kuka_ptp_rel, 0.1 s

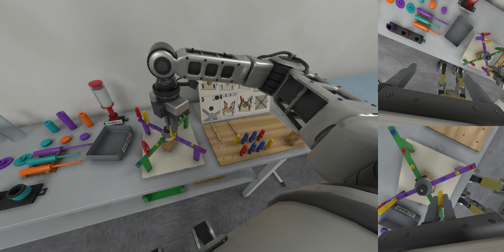R joints 86 33 -79 108 89 -99 -41, 406 -102 172, -1 0 -100, -91 -42 1, 11. L joints 142 36 -116 78 -52 106 -142, 437 229 425, 0 0 -100, 0 -100 0, 110. Torso joints 378. Base. Head -24 45. Camera 114 -33 474, 65 -29 -71, -41 -91 0

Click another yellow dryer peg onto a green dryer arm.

R: PTP_REL {A1 0.32, A2 -3.68, A3 -0.04, A4 -3.09, A5 -0.23, A6 -0.05, A7 -2.59}
R: GRIP(0.3)
